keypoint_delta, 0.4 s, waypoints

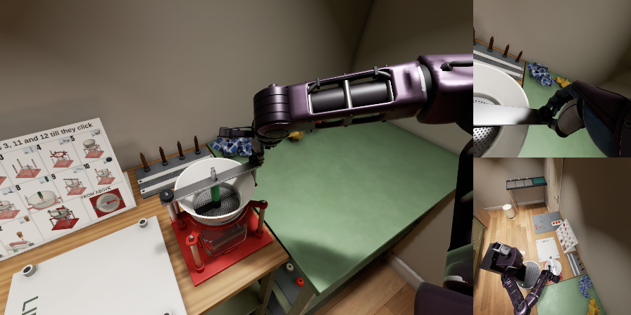R 48 339 388, -1 100 0, 5 0 100, 7, tips 4 31 102, 20 53 105, 6 48 103, -8 36 47, -18 35 43. Base. Head -14 41. Camera 594, 0 66 75, 100 0 0

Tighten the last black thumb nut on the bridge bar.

R495500498487500515517501484t514537479i495474488m498481490r500500500l501499501
